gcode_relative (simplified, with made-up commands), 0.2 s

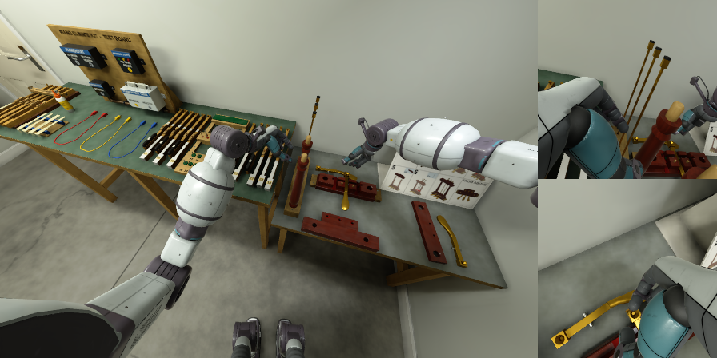R 759 -369 103, -6 56 -82, 30 -78 -55, 16, tips 24 33 133, 26 84 135, 9 54 93. L 643 -56 302, -7 -73 -68, -100 8 1, 29, tips 21 -24 153, 22 -92 155, 9 -54 93. Base. Camera 155 2 790, 59 2 -81, 3 -100 0

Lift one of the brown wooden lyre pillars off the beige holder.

T1 G91 G1 X3.9 Y0.6 Z-5.8 A-3.4 B-2.7 C7.0 S15.7
T2 G91 G1 X0.0 Y0.0 Z0.0 A0.0 B0.0 C0.0 S28.8
